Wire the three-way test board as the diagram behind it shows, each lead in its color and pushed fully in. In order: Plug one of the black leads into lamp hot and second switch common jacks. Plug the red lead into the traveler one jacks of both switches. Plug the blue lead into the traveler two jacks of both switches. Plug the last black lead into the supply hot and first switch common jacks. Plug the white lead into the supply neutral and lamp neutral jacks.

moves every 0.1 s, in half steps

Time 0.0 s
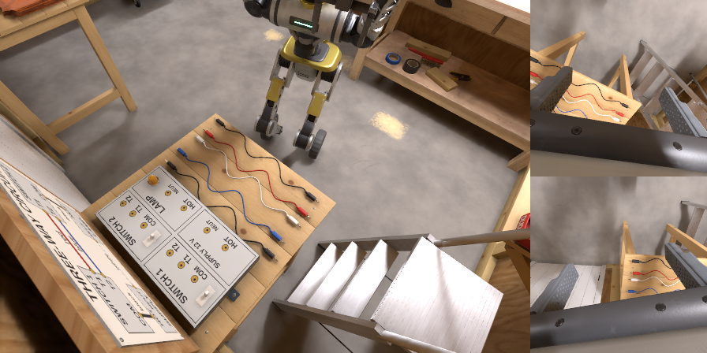C560 R483599460500600500591500458110e475579523 L551602413500600500591500458110e595582458

hold
B501500505
B504500517
B507500533
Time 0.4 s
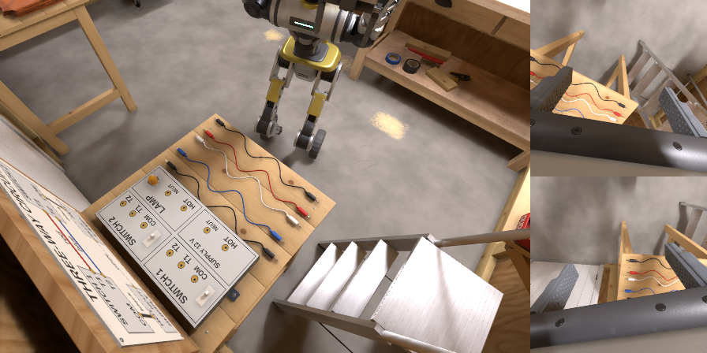C560 R485599457500600500592500461110e474579521 L554602413500600500592500461110e597582459

B511500548
R504500498 L504500498 B513501560
B515501567
B515501569
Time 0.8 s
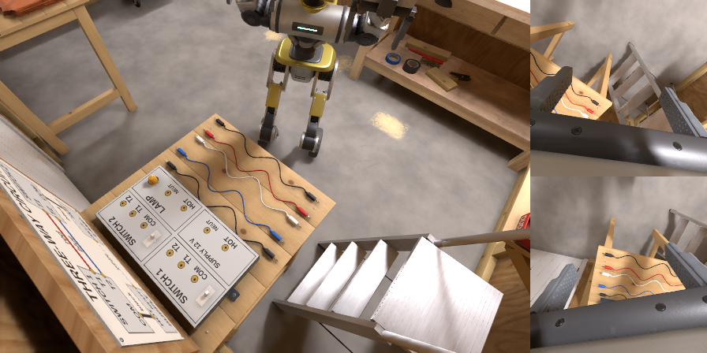C560 R496599442500600500597500475110e475579502 L571602409500600500597500476110e606582461

R500500500 L501500502 B514501567
B513501560
B511501549
L497500499 B507500534
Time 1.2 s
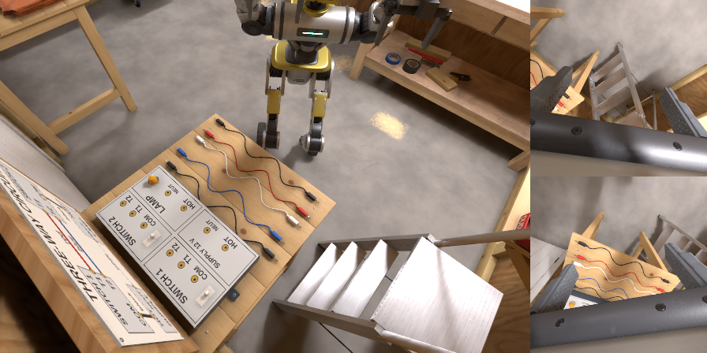C560 R511599427500600500600500493110e480579482 L591602408500600500600500494110e616582467

R498500501 B503500518
R496500502 L496498502 B504500505
R496500502 B512500499
L498502496 B523500499
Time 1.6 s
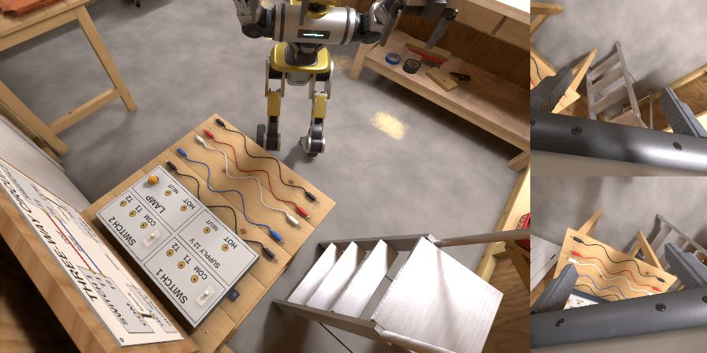C560 R513599424500600500600500497110e481579478 L594602407500600499600500497110e617582466

B535500500
B546500500
B554500500
B560500500
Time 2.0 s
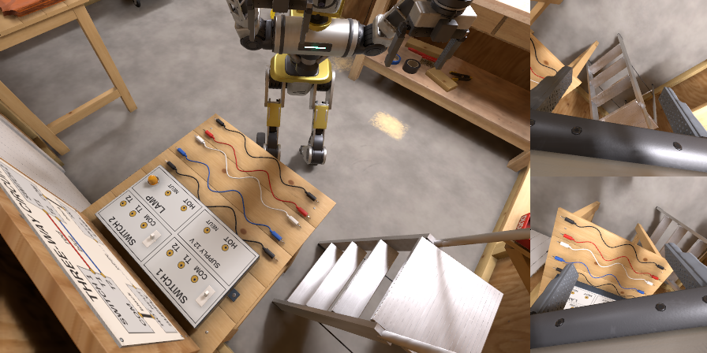C560 R512599405500600500600500496110e480579459 L593602389500600500600500497110e617582447

B564500500
B566500500
B566500500
B563500499
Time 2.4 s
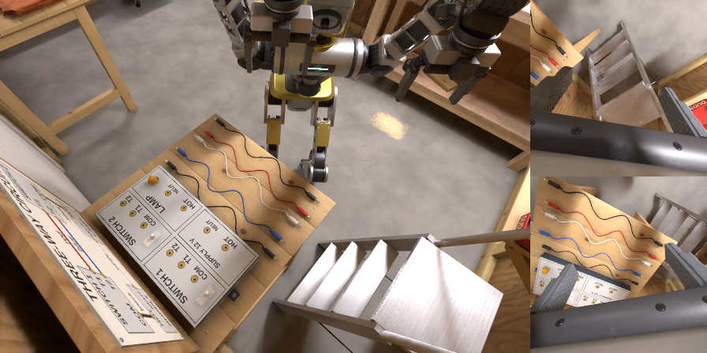C560 R511599373500600500600500496110e479579431 L592602357500600500600500497110e616582419

B558500499
B552500500
B544500500
B534500500
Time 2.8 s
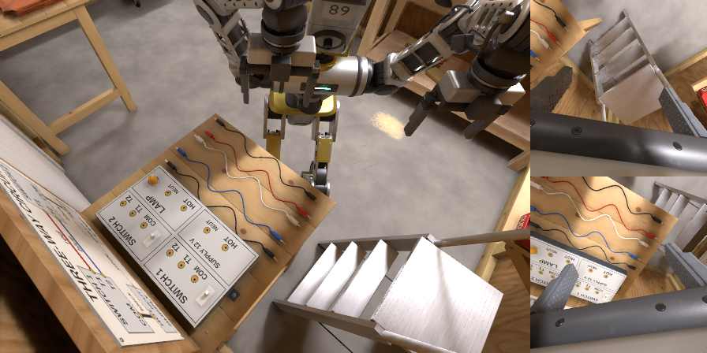C560 R510600351500600500600500496110e478579408 L591602335500600500600500497110e615582396

B522500500
B511500500
B503500496
B501500486
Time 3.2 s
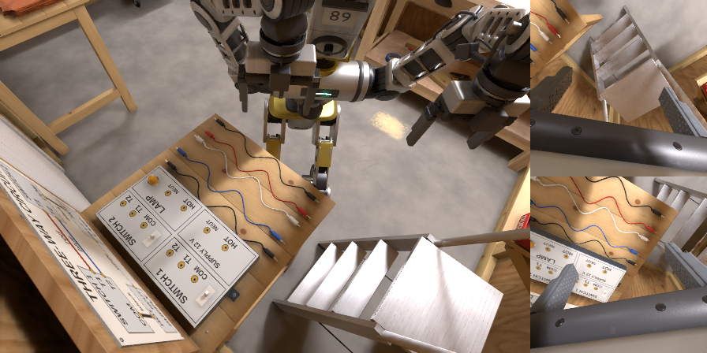C560 R510599348500600500600500495110e478579402 L590602331500600500600500496110e615582389

B502500474
L497500499 B505500461
R497500499 B507500450
L497500499 B508499441
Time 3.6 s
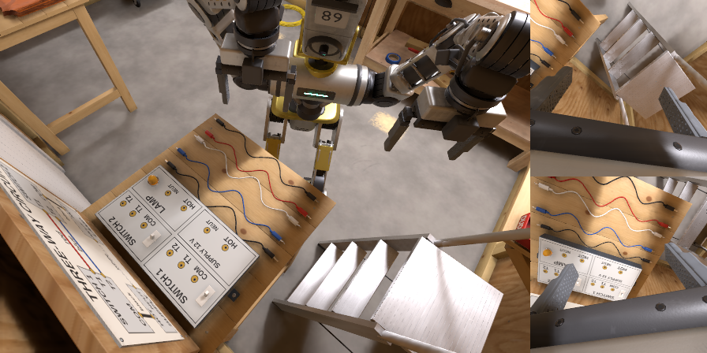C560 R498599352500600500599500483110e474579409 L576602324500600500599500483110e608582381

B509499434
R498500501 B509499428
B510500424
B510500423
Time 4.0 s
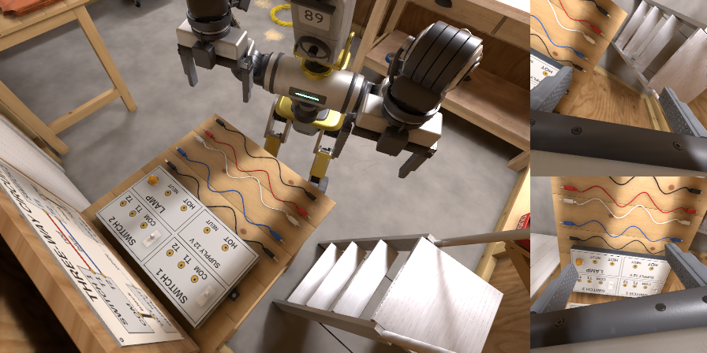C560 R479599361500600500592500462110e468579422 L549602318500600500593500462110e594582366

B510499423
B509499426
L498500501 B508499431
B507500438
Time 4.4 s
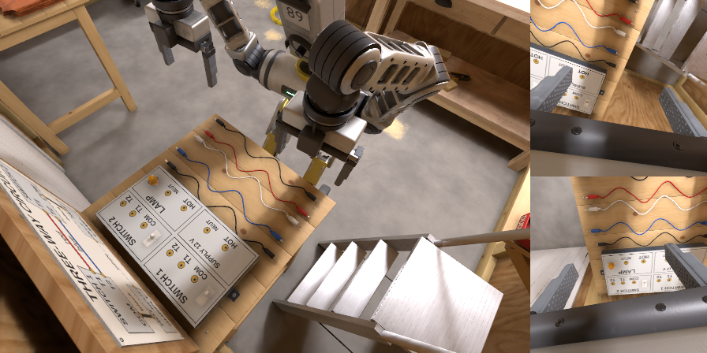C560 R463599375500600500582500443110e466579436 L522602317500600500582500443110e576582354

B507500447
B506500457
L502500499 B504500468
R502500499 B502500480
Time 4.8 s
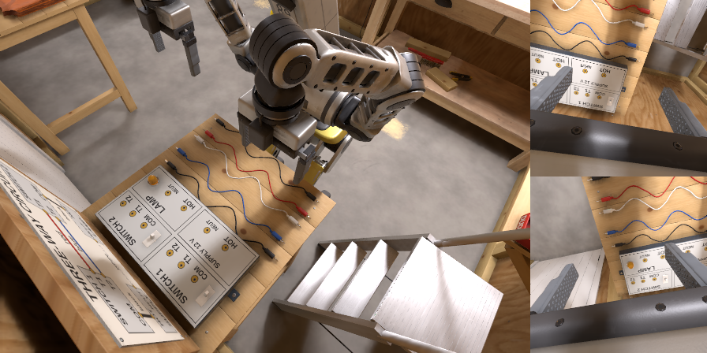C560 R456599383500600500575500433110e466579445 L507602319500600500575500434110e564582349

L504498500
L504500498
hold
hold
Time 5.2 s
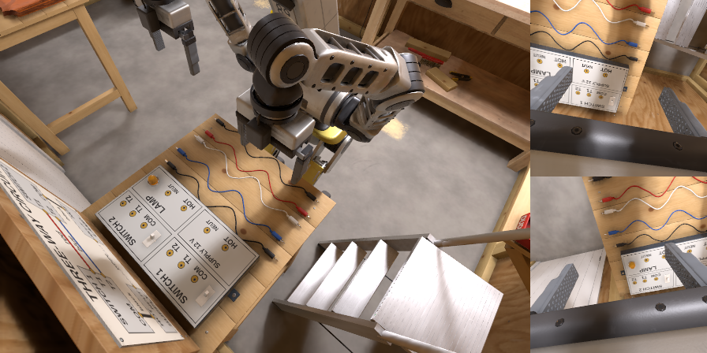C560 R456599383500600500574500433110e466579446 L507602319500600500575500434110e563582349

hold
R496506497501504502478 L501506497498496501478
R495514494500510504460e492504502 L501512493496490500460
R489524488500518509460e486506503 L500522487493482499472e517502489
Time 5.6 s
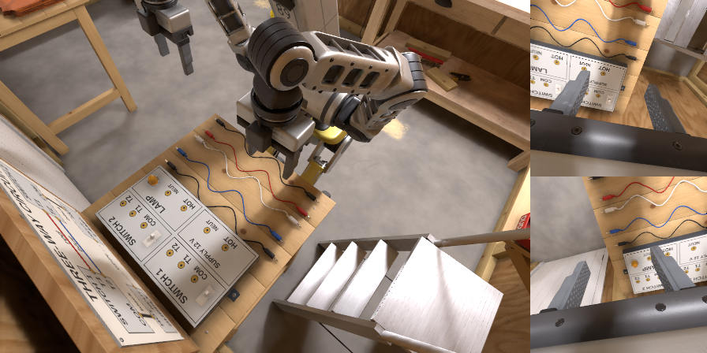C560 R455601383498600500572501431077e465579446 L507603318500600498577499436070e564582349

R483534484499524512468e483508502 L498532483488476499475e523504484
R479542481498528514500e484508499 L499542480486470498500e526504485
R479546481499532516479e485510497 L501544479484468499479e522504486
R479548481499534516500e485510492 L501544479484468499500e518506486
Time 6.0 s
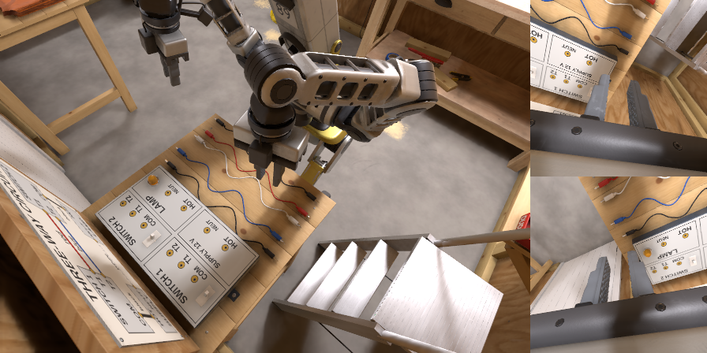C560 R450610379487599502553508416024e462581446 L507613314503599487590492457024e569582346

R478550480499534516500e486510489 L503544479484468499500e515508486
R479548481497532517500e492506488 L501546479484466499500e510508484
R479548481499532516500e493506486 L501546479484466499500e505510484
R482548482499534516500e492510479 L501546479484466499500e501510484
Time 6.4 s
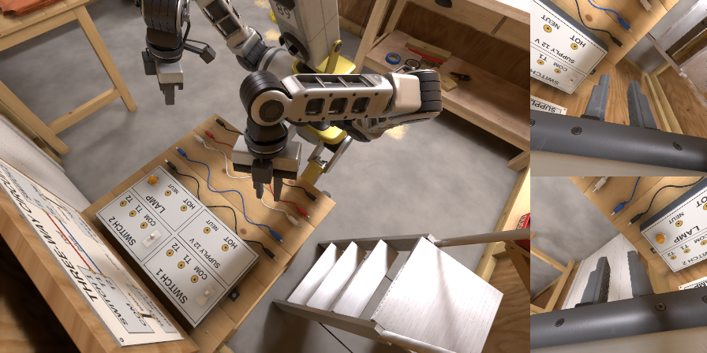C560 R446621375475597505529513405024e460583443 L508623309508597476597487481024e571584342

R482550482499534516500 L501548479484466499500e500512482
R483550484499532516500 L502548481484466499500e497514481
R481550485499532516500e498510474 L503548483484468499500e493516481
R481550485497534517500e490516471 L503548483484468499500e491516482
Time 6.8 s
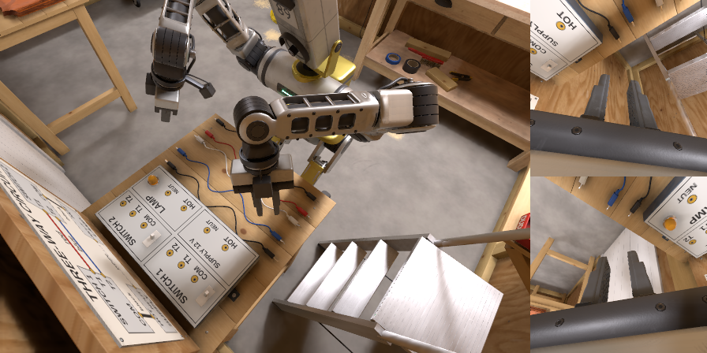C560 R442632371466593512503514401024e459585437 L508633305515593468599486507024e570587338

R484552486499534516500 L503548483484466499500e487518480
R486552485499532516500 L503548485484466499500e485520479
R484554486499532516500 L503552485484466499500e481522480
R485554488499534516500e493522463 L502554486484466499500e478518487
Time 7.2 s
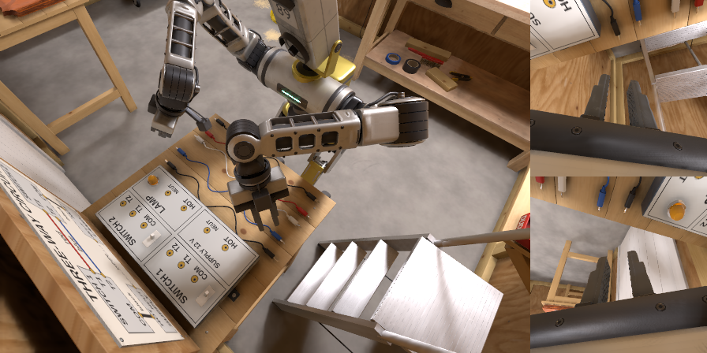C560 R439644368459589521477512403024e460587430 L509644302525589462593488534024e567591334

R486554489499534516500e487528462 L503554487484468499500
R487558491497532517500 L503554487484468499500
R489560492497532517500e495530460 L503558487484466499500e470528481
R489562492499534516500e489538456 L504562489484466499500e469534480
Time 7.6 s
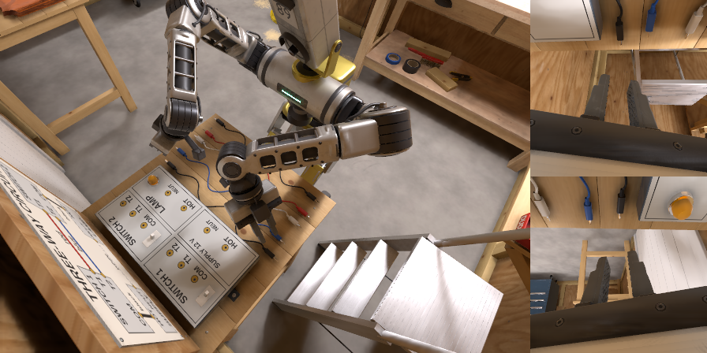C560 R436656366455584531453507412024e458593421 L509656299536584459582493557024e560595332

R491566491498534514500 L504566489484468499500e466530486
R493570495498530514500 L504568494484470499500e468536481
R496568497500526513500e485544465 L503568496487474500500e470542477
R499554498500516509500e482540478 L501554497493482499500
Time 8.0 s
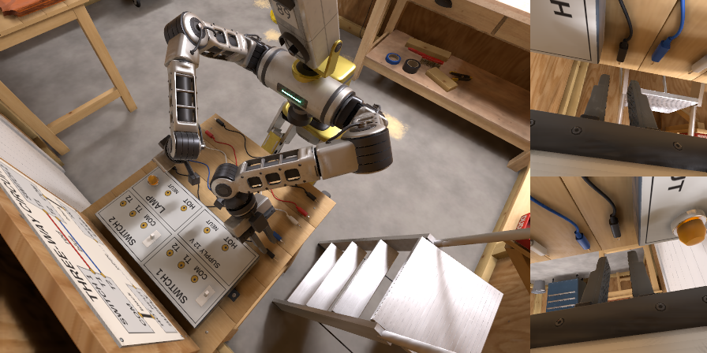C560 R435669365454579540436501423024e456602412 L510669298544580459569499572024e554603327

R498536501499508503500 L500534500496492500500
R499516503 L501514502498498501500
R500504500 L501504502
R500500500
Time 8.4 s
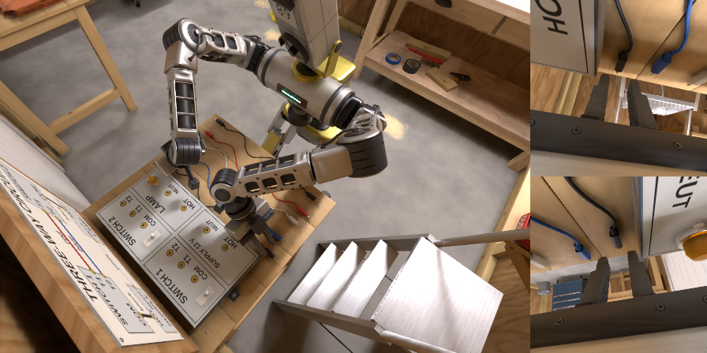C560 R435674365454579541433500425024e455606410 L510674298546579459567500575024e552605327

L500500500
hold
Le506516486
Le511532472
Le513540469
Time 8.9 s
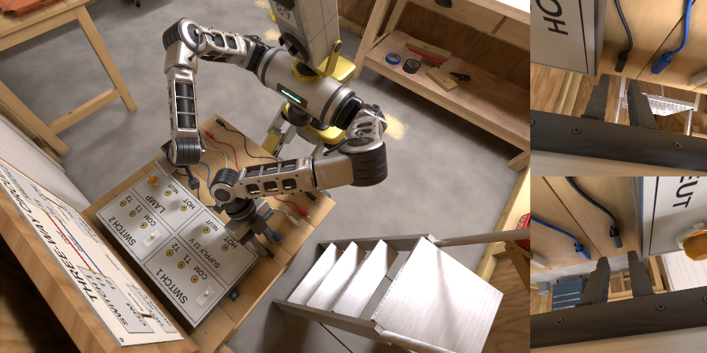C560 R435674365454579541433500425024e455605410 L510674298546579459567500574024e553609324

Le512542471
Le509544473
Le507538478
hold
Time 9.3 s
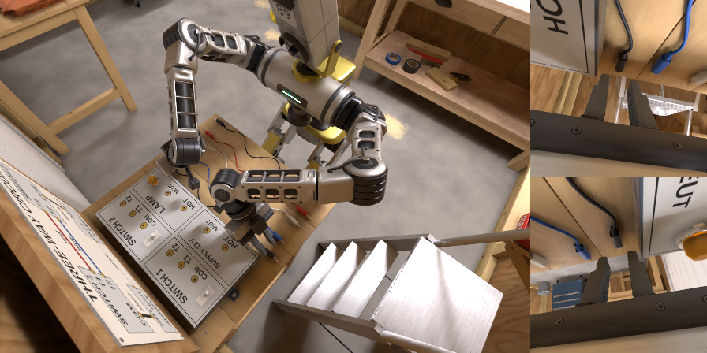C560 R435674365454579541433500425024e455605410 L510674298546579459567500575024e556617318

hold
hold
hold
Re481516503
Re465532506
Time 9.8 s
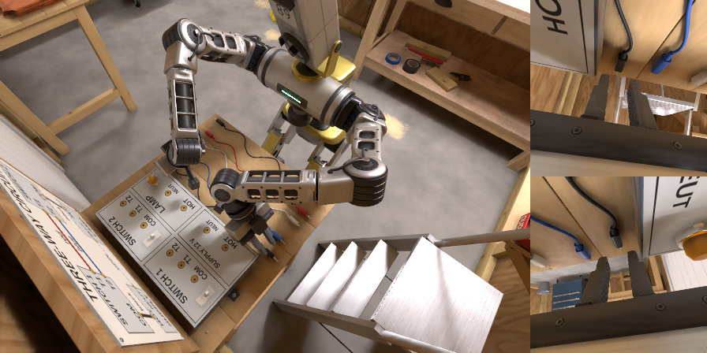C560 R435674365454579541433500425024e453607411 L510674298546579459567500575024e556618318

Re462538506
Re466538504
Re468540503
Re479532502
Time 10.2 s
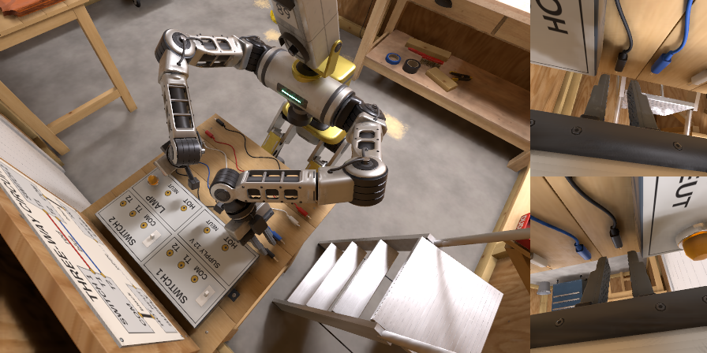C560 R435674365454579541433500425024e445615412 L510674298546579459567500574024e556618318

hold
hold
hold
hold
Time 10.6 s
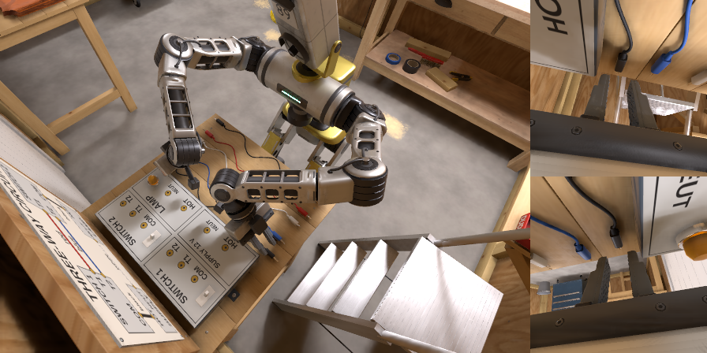C560 R435674365454579541433500425024e444617412 L510674298546579459567500574024e556618318

R496512502e502496499 L503512496
R493524504e502494499 L507524492e501496502
R493530504e499502498 L509532491e500498500
R496530504 L506530495
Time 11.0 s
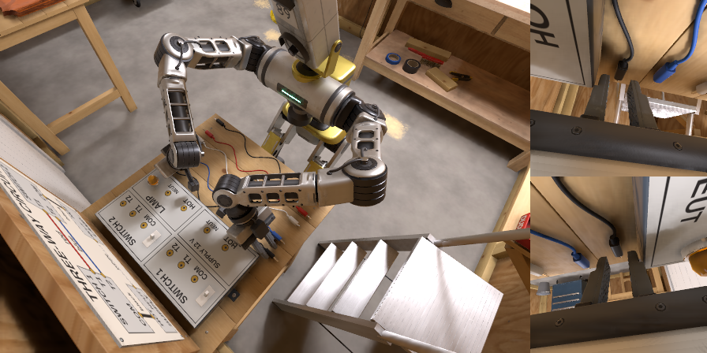C560 R433678366454579541433500425024e445616412 L511678297546579459567500575024e556618318

R496528502 L503526496
R498522501 L499520498
R500512500 L500512500
R500506500 L500508500
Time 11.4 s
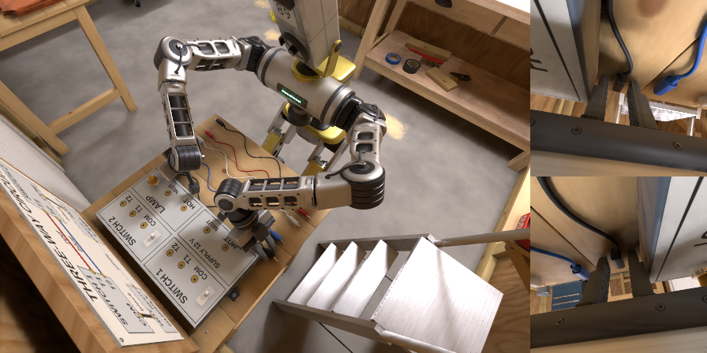C560 R433682366454579541433500425024e444619411 L511682296546579459567500574024e556620317

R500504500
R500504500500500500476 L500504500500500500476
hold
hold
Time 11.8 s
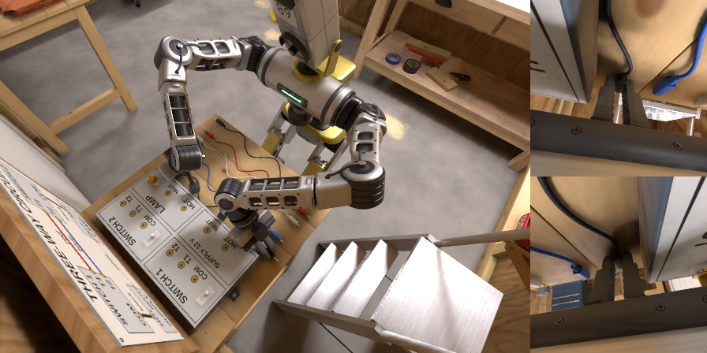C560 R433682366454579541433500425011e444619411 L511682297546579459567500575011e555620317

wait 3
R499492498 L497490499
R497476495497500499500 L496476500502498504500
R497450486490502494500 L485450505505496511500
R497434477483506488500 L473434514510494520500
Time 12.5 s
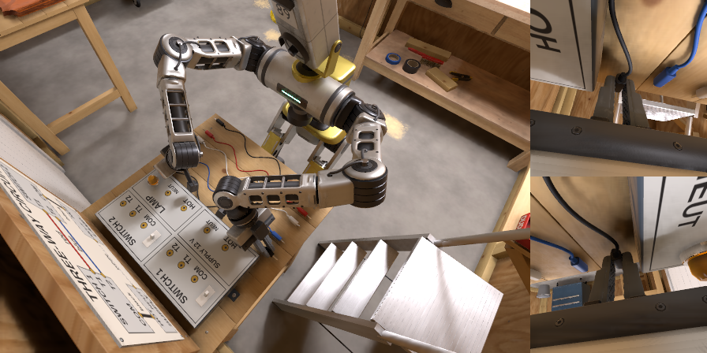C560 R433677365456581539433499426012e444616413 L510677297544581461566501575011e556618318

R497436468476508483500 L463436519512492528500
R495446460470508481500 L457448522514490531500
R494458458469510480500 L453458522515488533500
R494466458469510480500 L451466523515488533500
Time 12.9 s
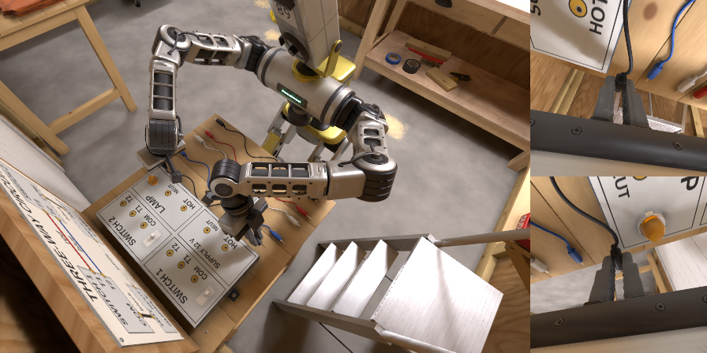C560 R432665357470592524428494431011e443613416 L501665301527592472559507580011e558614319

R493472456469510480500 L451472523515490533500
R493474456470510481500 L452474524515490533500
R494478458469508482500 L451478523517488534500
R496482457468508481500 L451482523517488534500
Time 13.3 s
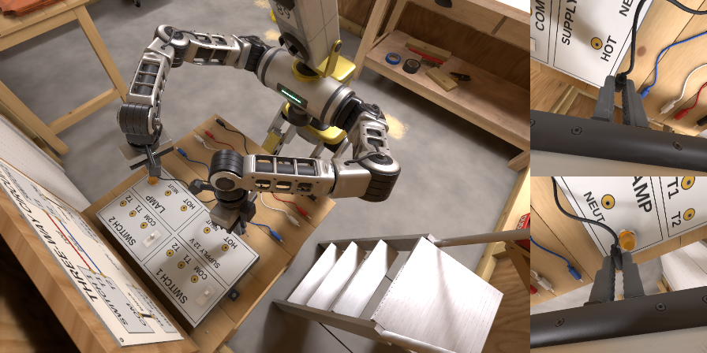C560 R431659348485599504422490438011e441614417 L490659306505599484550511586011e559614318

R495484455469510480500 L451484523515490533500e510502497
R493484456469510480500 L451484523515490533500e512502496
R493484456469508480500 L451484523515490533500
R493488456469510480500 L453488522515488533500
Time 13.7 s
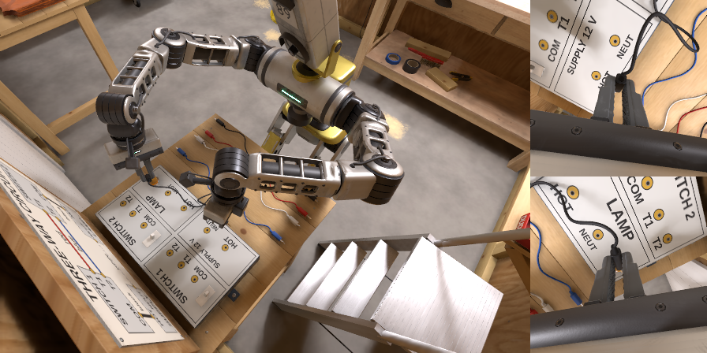C560 R429656338500598481416489446011e439617418 L480656311481598495540513591011e561615317

R493490456470510481500 L452490520515488535500
R493490456469510482500 L452490520515490535500
R493492456468510481500 L451492523515490533500
R492496457469508480500 L451496523515490533500
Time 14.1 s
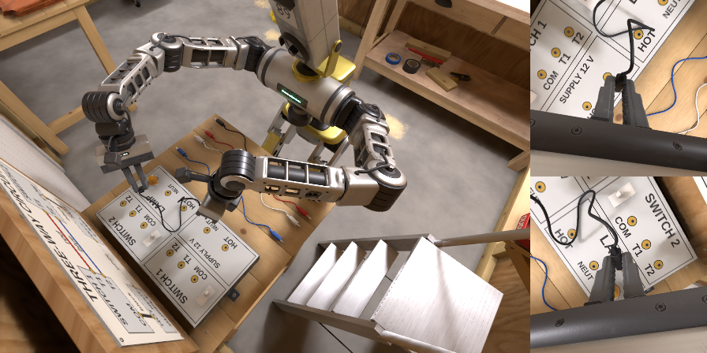C560 R428654329511591459411491455011e436621420 L469654316458591503529511595011e563619315

R492498457469508480500 L452498520515488535500
R493500456468510481500 L452500520515488535500
R493506459468510481500 L454506519515490533500
R491512460469510480500 L454512519515490533500
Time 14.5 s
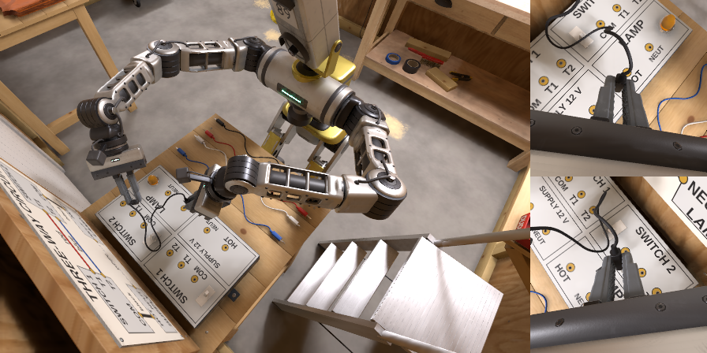C560 R426654320520576439407495463011e433628421 L459654320436577507519506598011e565624313

R492524462473508482500 L457524517514490531500
R492532466477506485500 L463534515512492528500e501526493
R495534478484504490500e493532508 L476534510508494516500
R497528490491504496500 L491528505504498507500
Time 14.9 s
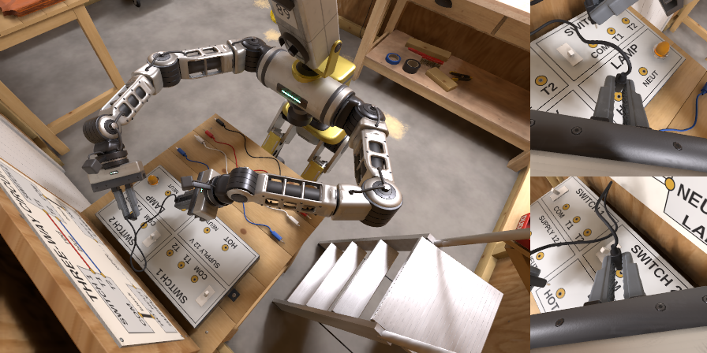C560 R425660313525562426405500468011e431637422 L451660323423563509512500599011e565629311

R502516499 L499516503
hold
L500500500500500500500
hold
L501502502
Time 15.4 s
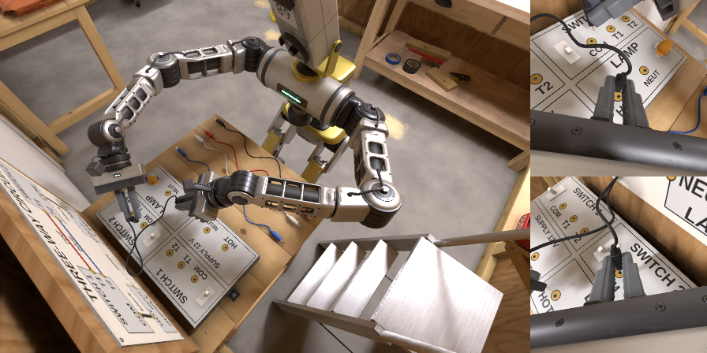C560 R425662312524561425405500469011e430638423 L451662324422562509512500599011e566631311

R501502502492500497500 L500510509
R503506501484500495500 L500516513
R504508503481498494500 L499512512
R504506503480498492500
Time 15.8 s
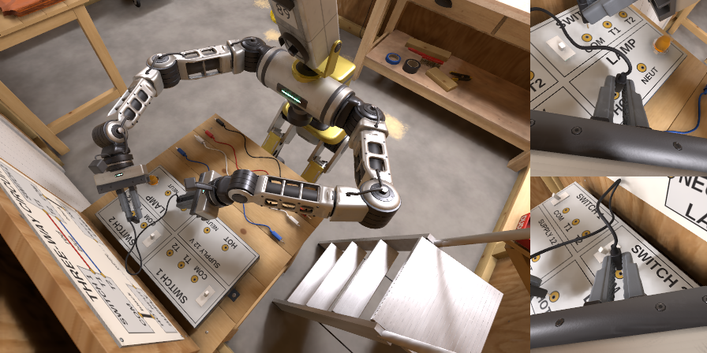C560 R425663313526555421405499469011e428642427 L451664326422562509512500599011e566631311

R504506503480500492500 L503500501
R504510503483500493500
R503512501489500496500 L500506500
R502514499 L500514500
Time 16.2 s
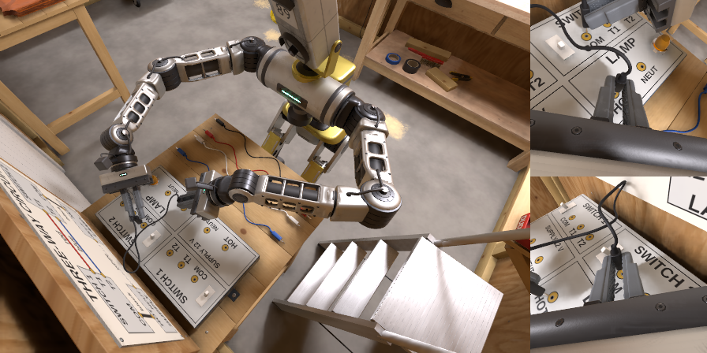C560 R426665313529543414405500468011e426648431 L451665326422562509512500599011e566631311

R500514500 L500516500
R500512500 L500512500
R500514500 L500512500
R500516500 L500514500
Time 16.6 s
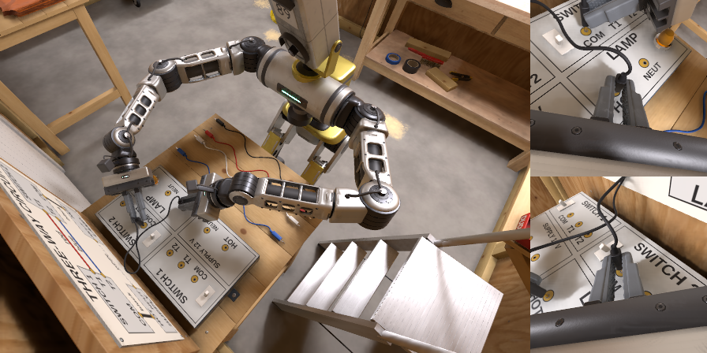C560 R426668313529542414405500468011e426650431 L451668326422561509512500599011e566632311

R498514501
L500510500
hold
hold
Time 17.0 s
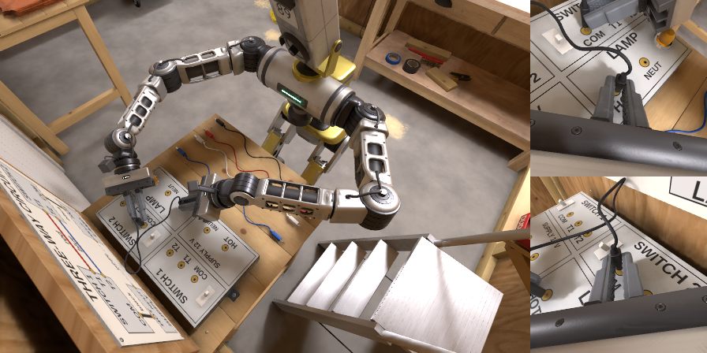C560 R426668313529541413405500469011e426651431 L451668326421561509512500599011e566633310

R500520500 L497518499
R500528500 L497526499
R498534501 L500530500
R498536501 L500534500
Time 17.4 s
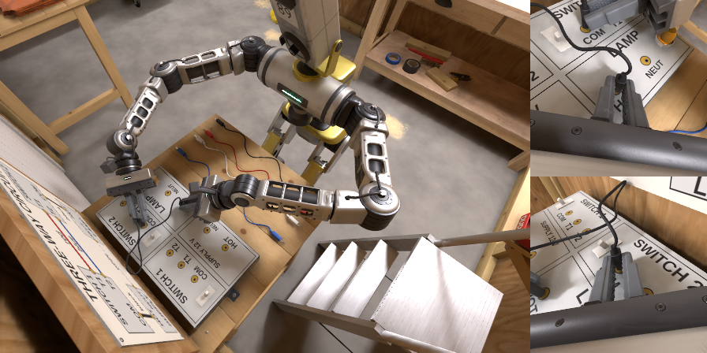C560 R426670313528540413405499469011e426652431 L451670326420560509512501599011e566634310

R500544500 L499542498
R500550500 L497544499
R498552501 L499544498
R498542501 L499542498
